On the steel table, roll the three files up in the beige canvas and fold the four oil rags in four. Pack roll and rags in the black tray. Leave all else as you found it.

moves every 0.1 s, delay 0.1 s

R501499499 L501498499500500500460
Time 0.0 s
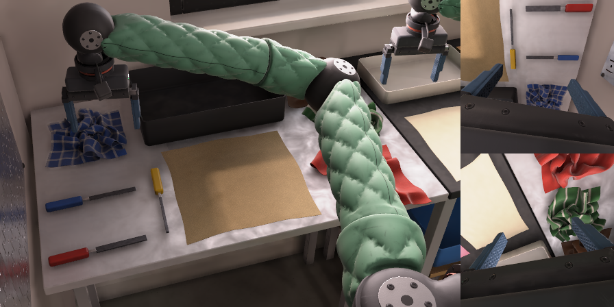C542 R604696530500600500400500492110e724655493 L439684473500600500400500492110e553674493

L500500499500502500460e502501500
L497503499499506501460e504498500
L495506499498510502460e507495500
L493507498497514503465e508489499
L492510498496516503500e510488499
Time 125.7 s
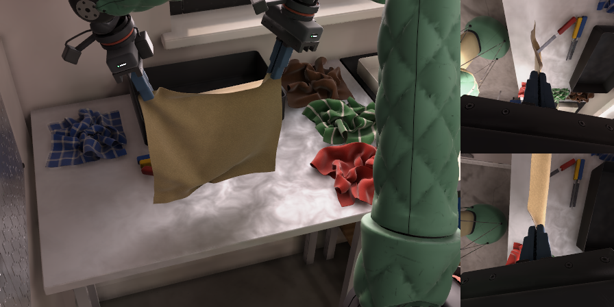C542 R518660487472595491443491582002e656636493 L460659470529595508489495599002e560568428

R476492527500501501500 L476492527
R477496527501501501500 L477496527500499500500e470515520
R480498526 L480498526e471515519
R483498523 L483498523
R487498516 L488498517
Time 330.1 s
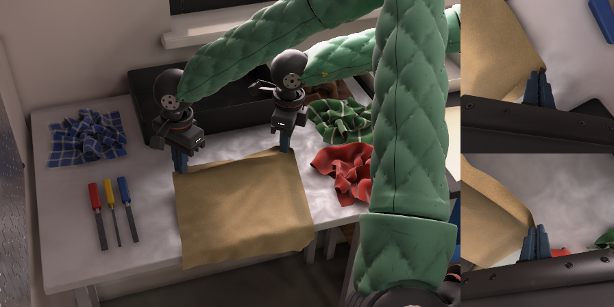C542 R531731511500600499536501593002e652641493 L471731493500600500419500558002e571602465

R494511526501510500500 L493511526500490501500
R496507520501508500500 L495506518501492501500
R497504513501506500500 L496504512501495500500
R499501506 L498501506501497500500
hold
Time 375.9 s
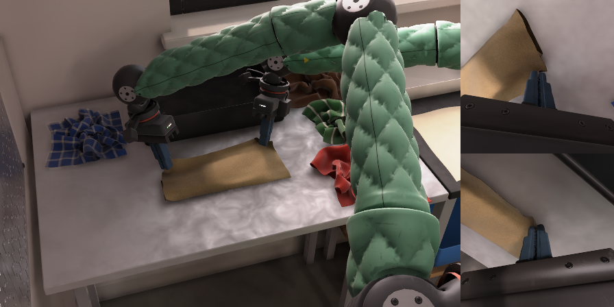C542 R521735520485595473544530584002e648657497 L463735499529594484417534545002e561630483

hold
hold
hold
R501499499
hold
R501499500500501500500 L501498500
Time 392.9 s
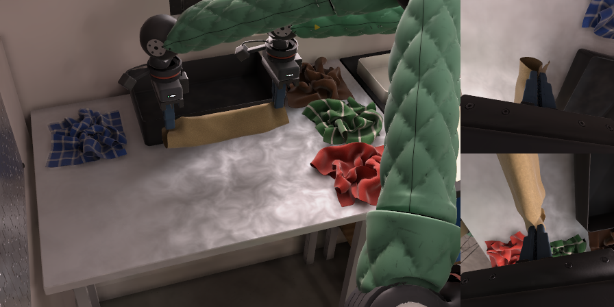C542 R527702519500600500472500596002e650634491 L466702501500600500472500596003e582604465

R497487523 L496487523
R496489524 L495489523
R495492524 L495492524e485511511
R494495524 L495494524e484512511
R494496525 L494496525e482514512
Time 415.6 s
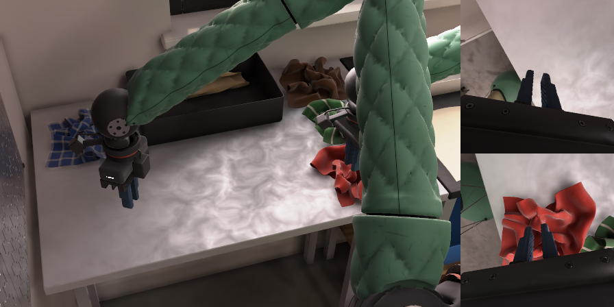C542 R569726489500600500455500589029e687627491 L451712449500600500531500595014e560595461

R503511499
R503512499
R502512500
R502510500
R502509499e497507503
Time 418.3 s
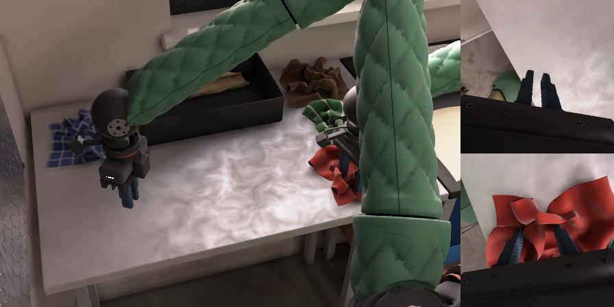C542 R568738490500600500455500589050e684633493 L451712449500600500531500595014e560595461

R471499502
R464499502501500501500
R461499500
R461498497e461509500
R462498494e461508499
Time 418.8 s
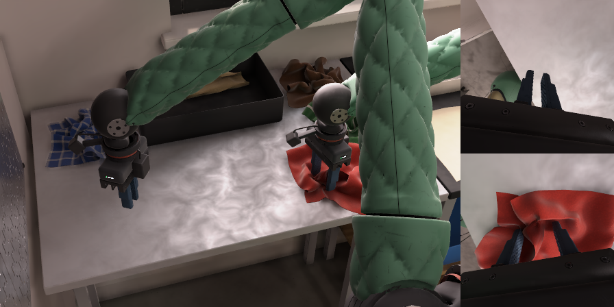C542 R550738491500600500455500589050e667636494 L451712449500600500531500595014e561595461

R461498492e461510498
R462499491e462512498
R462499491e462513497
R462498491e462512495
R461499490
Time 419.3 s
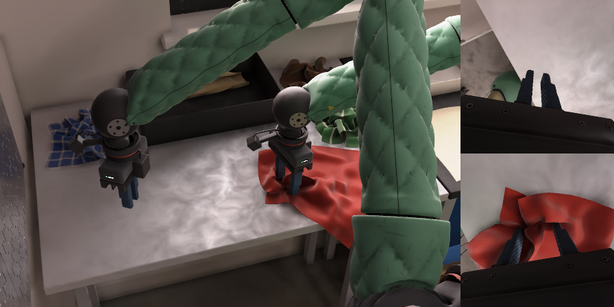C542 R528738487500600500455500589050e647638492 L451712449500600500531500595014e561595461

R461498490
R463498491
R462499490
R463498491
R466498491
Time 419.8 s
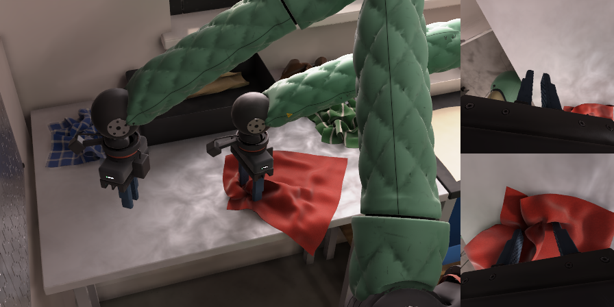C542 R507738482500600500455500589050e628643487 L451712449500600500531500595014e561595460

R471498492
R480498494
R486498496e482509494
R493499498e488506496
hold
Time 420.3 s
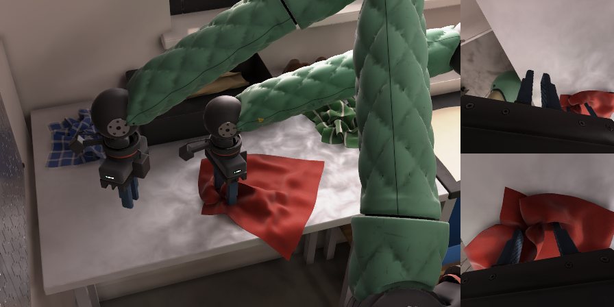C542 R497738480500600500455500589050e618646483 L451712449500600500531500595014e561595460

hold
hold
R501498499
Le494502502
Le491495495
Le488490490
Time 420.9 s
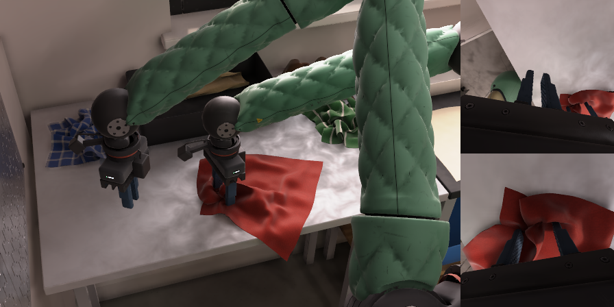C542 R497738480499600500455499589050e618645483 L451712449500600500531500595014e560593459

Le487488489
R501496499 L502498499500500500520e488490491
R502488499 L505500501500502500500e494497497
R503478500500499500500 L509501503500503500500
R505467499500498500500 L515502505500505500500
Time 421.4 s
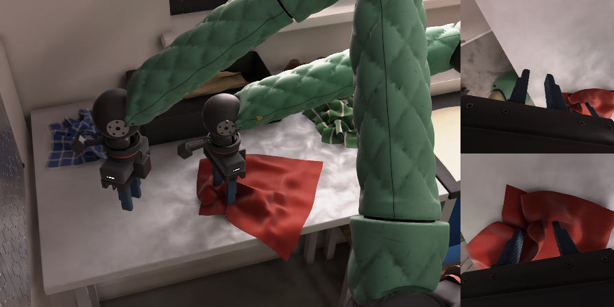C542 R497734480500600501455499589050e619643482 L452713450500600500533500594034e558587453

R509464496500495500500 L519503507500508500500
R518468493500491500500 L525506511501511500500
R526478491500488500500 L529509513501512500500
R529487489500486500500 L529510514500513500500
R530493489499485499500 L528510514500513500500
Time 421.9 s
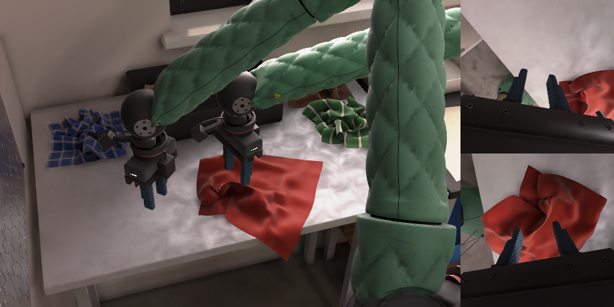C542 R507720476499600501440499580050e630636485 L465717456500600500551500586034e567586451

R531495488499484499500 L528510514501513499500e506500500
R531496488500485500500 L527510513501513499500
R532495488500484500500 L527510513501513499500
R531495488500485500500e524501508 L527509513501512499500
R528495490500487500500e521500506 L525508512501511500500
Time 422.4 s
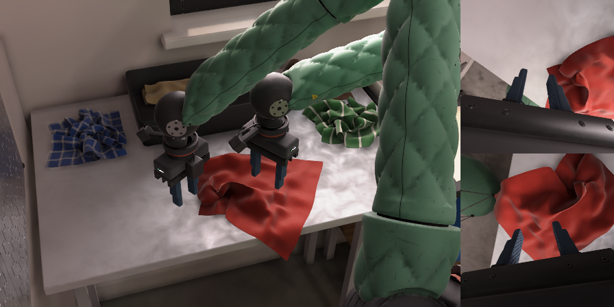C542 R523718471499600500419499559050e644633489 L479723464501600501570498571034e573584449

R523496491500489499500 L520506509501509500500
R517497493500492499500 L515504507501507500500
R511498495500495500500 L510503505500505499500
R506498497499497500500
hold
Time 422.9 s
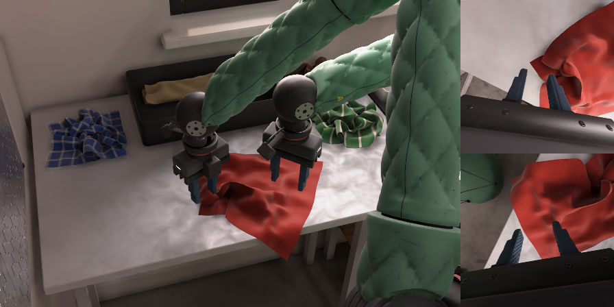C542 R531718468500600500412500548050e651633490 L486726467502600501578498563034e576584448

L501498499
hold
hold
L501501499501503501500
L501504499501506501500
L500507498500510500500
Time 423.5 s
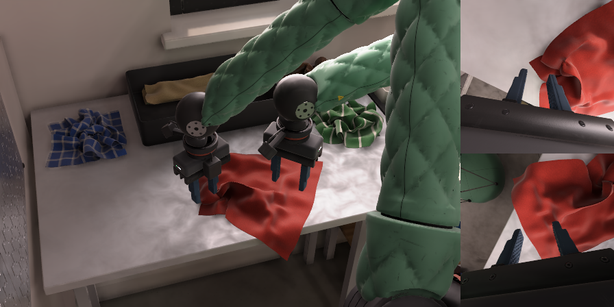C542 R531717468500600500412500548050e651633490 L486727467502600502580498560034e574584448

L500509498500512500500
L500511498500512500500
L500512499500510500500
L501511499501507500500
L501509499
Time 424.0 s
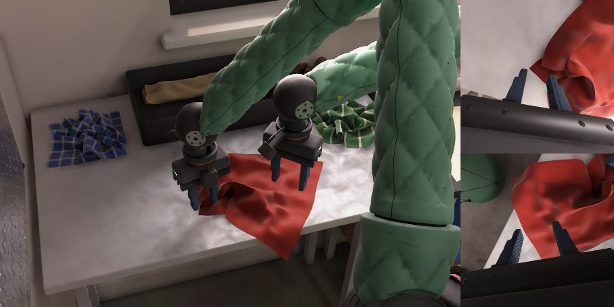C542 R531718468500600500412500548050e651633490 L486734467502600501590497544034e566583448

L501507499
L501504499500500501500
L501501499
L501499499500500500500
hold
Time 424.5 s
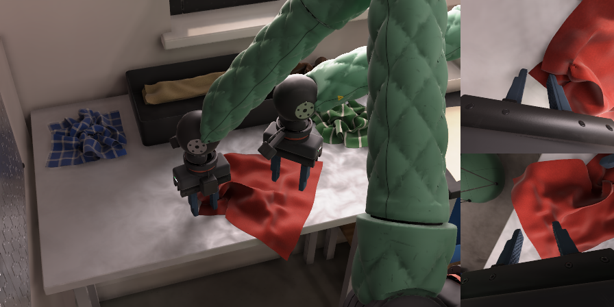C542 R531718468500600500412500548050e651633490 L486737467502600502590498543034e564584449

hold
L501502499
L501505499499500500500
hold
L501500499
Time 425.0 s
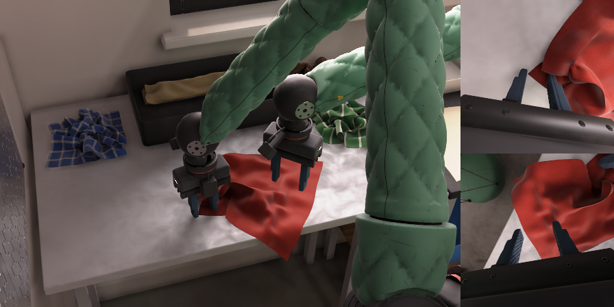C542 R531717468500600500412500548050e651633490 L486739467502600501590498543034e563585451

hold
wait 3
L501500499
hold
L501501499
hold
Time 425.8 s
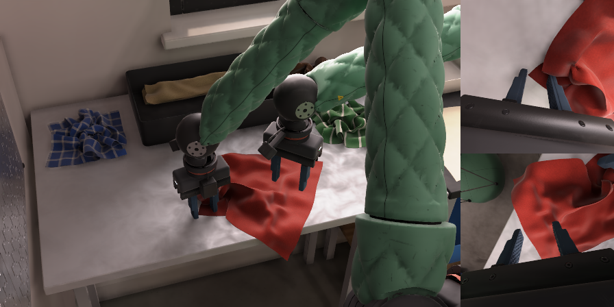C542 R531717468500600500412500548050e651633490 L486739467502600501590498543034e563585451

hold
L501501499500500500500
hold
hold
L501500500500500500493
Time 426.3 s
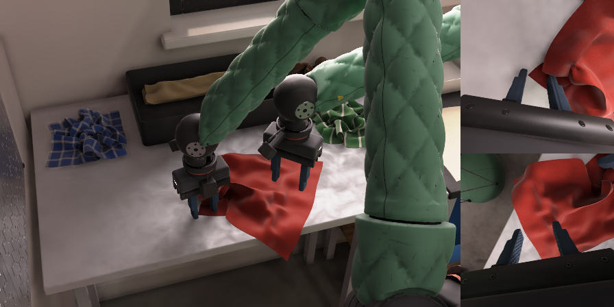C542 R531718468500600500412500548050e651633490 L486739467503600501590497543034e562585450

L502500500
L503501500
L505501501
L504500500500500501493
L504500500
L504501500500500500493
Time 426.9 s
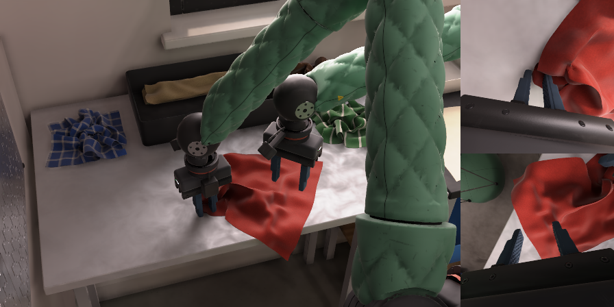C542 R531718468500600500412500548050e651633490 L487739468503600501590497543020e564585450

L504501500
L504501500500500500495
L504501500
L503501500500500501497
hold
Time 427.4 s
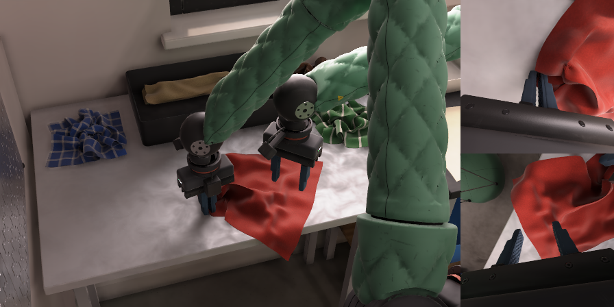C542 R531717468500600500412500548050e651633490 L488739468503600501590497543002e565585450

hold
hold
L502501499500501500497
hold
L501501499500500500500
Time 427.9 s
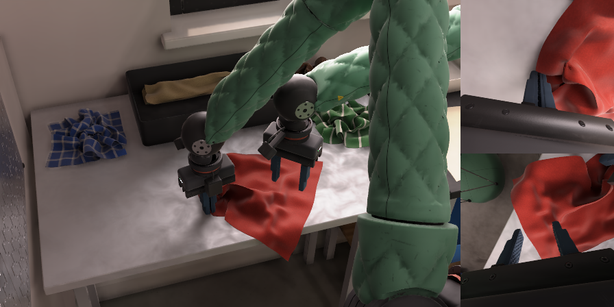C542 R531718468500600500412500548050e651633490 L488739468502600501591497542002e565585450

hold
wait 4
R499499499501500500493 L496495500500499501500
R497499498 L490489502499497501500
R491500495 L482483505499495502500
R486501493 L476482508499493502500
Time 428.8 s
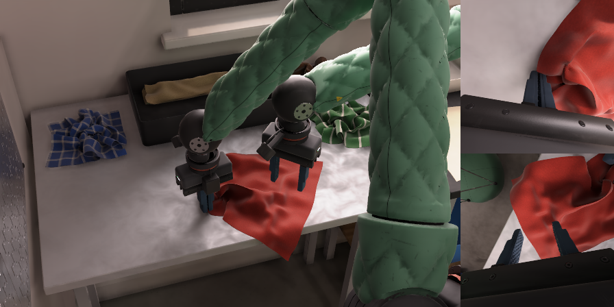C542 R529718467500600500412500548043e649633490 L485736469502600500589498545002e567586451

R484502492500500500493 L472487512499492501500
R486502493 L470494514500492501500
R488501495 L470498515500493501500
R490501494 L470497515500493501500
R491501495 L471497515500492500500
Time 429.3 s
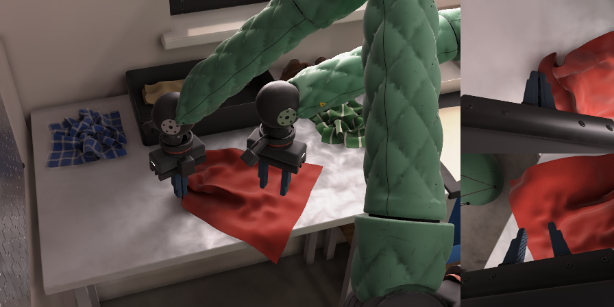C542 R521719464500600500412500548036e641635488 L469732477500600499582500557002e561593458

R491501495 L471497514501492500500
R490501495 L470497515501492501500
R490501494 L471497514500492501500
R492501495 L475497513500493500500
R493500496 L479498511501494500500
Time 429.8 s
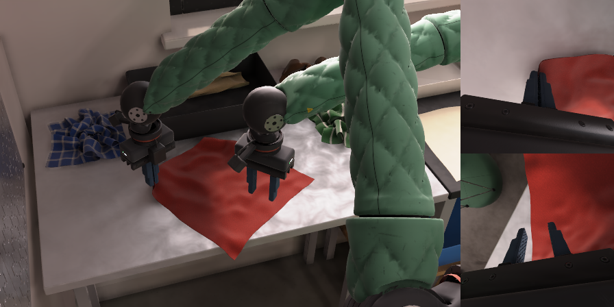C542 R516721462500600500412500548036e635636487 L453732485500600499573500568002e552600465

R495500497 L483497508501495501500
R497500497e493504499 L489497505500497501500
L495498503
L499498501
R501498499
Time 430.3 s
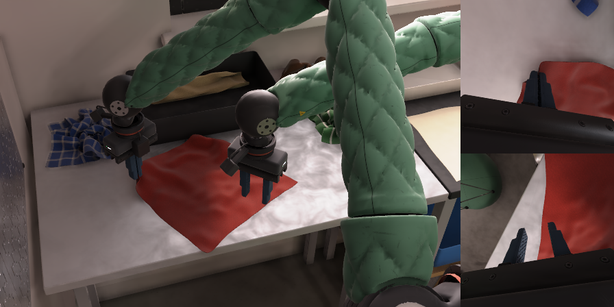C542 R513721461500600500412500548036e633636486 L446731489500600499569500572002e549603467

hold
hold
R502499502500499500500 L500499500501503499500
R504498504500496500500 L499499502501507498500
R505498507500494500500 L497499503501512498500
R506498508500493500500 L497500504501515497500e477501498
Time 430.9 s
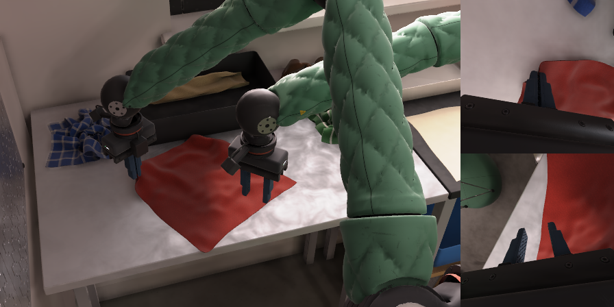C542 R514721463500600500410500544036e635636487 L446732490502600500574498567002e545602465

R506498509500492500500 L497500505501516497500e475501497
R506498509500492500500 L497500505501516497500e475503498
R507498509500492500500 L497500505502516497500e477505499
R507497509500492500500 L496500505502516497500e477506499
R507497509500492500500 L497500505502517497500
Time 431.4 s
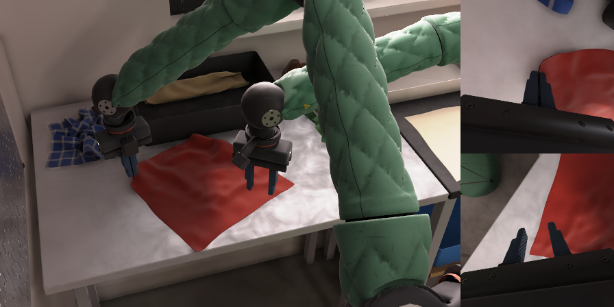C542 R517721468500600500405500531036e639639489 L443733493508600501590493543002e535599461

R506497509500492500500 L497500504501516497500
R506497509501492500500 L497500505501516496500
R506498509501492501500 L497501505501516496500
R506498509500492501500 L496500505501516497500
R507498509499492500500 L497500504502516497500
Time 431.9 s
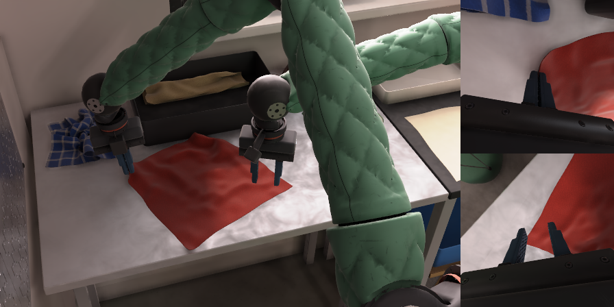C542 R520721473500600501401500516036e643641491 L441734496514599499598486514002e525599459

R507498508500492500500 L497500505502516497500e485515507
R506498508500492500500 L497500504501516497500e493521515
R506497508500493500500 L498500504501515497500e498524519
R505497508500494500500 L498500504501512498500e499524518
R504498505500495500500 L498499502501509499500e496519513
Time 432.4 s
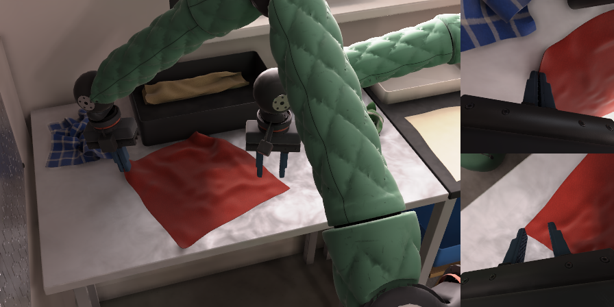C542 R522720478500600500400500502036e647642493 L439735499519598497597480485002e524604462

R503498502500496500500 L499499501500507499500
R502498500 L500498500
hold
hold
hold
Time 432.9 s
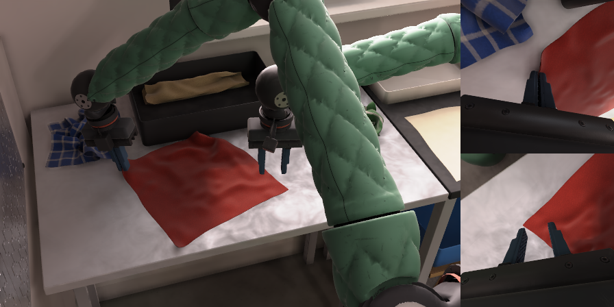C542 R523720480500600500400500498036e647643493 L438736499520598495595479478002e523606463

L501498499501500500533
hold
L501498499500500500500
hold
hold
hold
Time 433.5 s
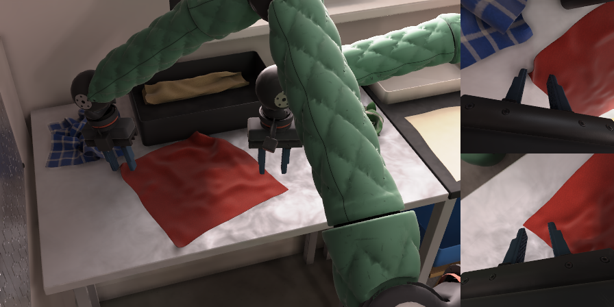C542 R523720480500600500400500498036e647643493 L438736500520598496595479478035e523606463

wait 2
Le489506500
Le480499492
Le474495486
Le472495484
Le472497484
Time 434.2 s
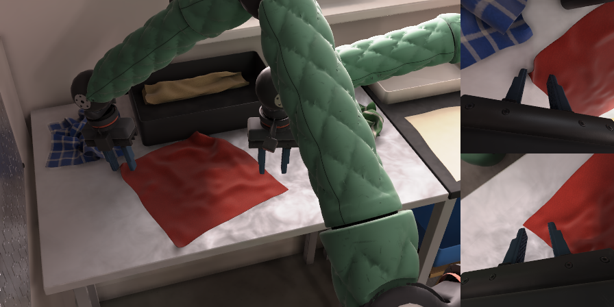C542 R523720480500600500400500498036e647643493 L438736499520598496595479478035e515600455

R502499501501499500500 L500492499
R502499503500497500500 L498482500
R504501507500494500500 L499473499500498500500
R505503513500490500500 L503470494499492501500
R505503514500489500500 L507475488499487501500
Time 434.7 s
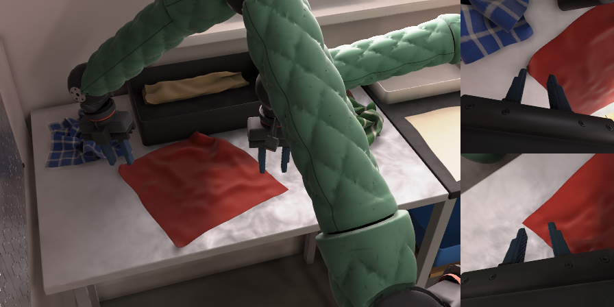C542 R524721482500600500400500491036e649645494 L437728499520598496596479480035e515594450

R504502511500492500500 L511485485499484501500
R502501507500495500500 L513495483498483502500
R501500504500497500500 L514498483498483502500
R501500502 L515498484499483501500
R501499500501499501500 L515498484499483501500
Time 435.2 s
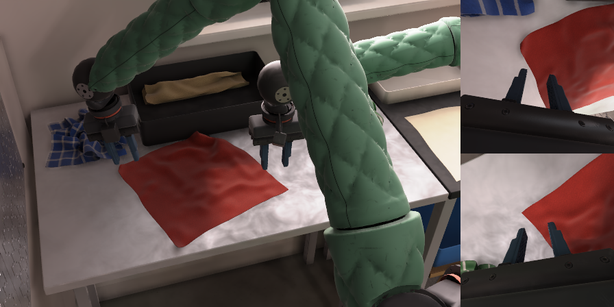C542 R525722487500600500402500480036e649647495 L443723491518598499598482510035e525589449

R501499500 L515498483498483502500
R502498501500499500500 L515498483498483502500
R502499501 L515498483498483502500
R501499500500499500500 L515499484498483501500
R501499500 L515499484498483501500
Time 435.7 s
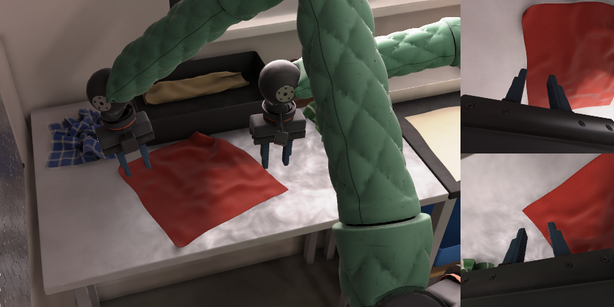C542 R525723488500600500402500478036e650648495 L451723483515599502590486541035e536587450

R501499500 L515498483499483502500
R501499500500499500500 L515498483499483502500
R502499500 L515498484498483502500
R502499501 L514499484498483502500
R501499501500499500500 L514499484498483501500
